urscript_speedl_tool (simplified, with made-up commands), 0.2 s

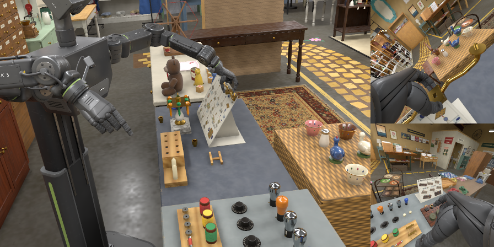R -185 395 767, 37 87 31, 64 0 -77, 53, tips 12 -5 104, 12 84 105, 5 37 62, -8 34 55, -18 33 50. L 163 653 1576, 1 100 0, -99 1 -10, 30, tips 13 -18 105, 20 -60 105, 6 -61 105, -8 -35 47, -18 -35 43. Base. Camera 961, -3 46 89, 100 7 0

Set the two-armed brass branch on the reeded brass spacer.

right: speedl(in_tool([0.001, 0.001, 0.000, 0.00, 0.00, 0.00]), a=5)
right: rq_move(88)
right: set_thumb([0.000, 0.000, 0.000])
right: set_index([0.000, 0.000, 0.000])
right: set_middle([0.000, 0.000, 0.000])
right: set_ring([0.000, 0.000, 0.000])
right: set_little([0.000, 0.000, 0.000])
left: speedl(in_tool([-0.175, 0.164, -0.001, 0.00, 0.00, 0.00]), a=5)
left: rq_move(207)
left: set_thumb([0.000, 0.000, 0.000])
left: set_index([0.000, 0.000, 0.000])
left: set_middle([0.000, 0.000, 0.000])
left: set_ring([0.000, 0.000, 0.000])
left: set_little([0.000, 0.000, 0.000])
set_base([0.000, 0.000, 0.00])
